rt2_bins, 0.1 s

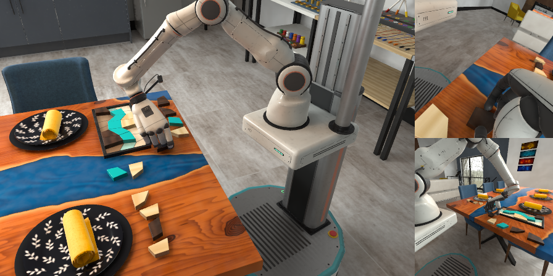R 447 -243 12, -25 1 -97, 8 100 -1, 20, tips 24 37 154, 24 95 156, 9 61 101, -14 57 90, -30 56 81. Base. Camera 897 762 798, -44 -69 -57, -84 54 0

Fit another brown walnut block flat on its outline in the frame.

0 128 128 130 128 128 128 245 128 128 128 128 128 128 128 128 126 128 128 127 128 128 127 128 128 128
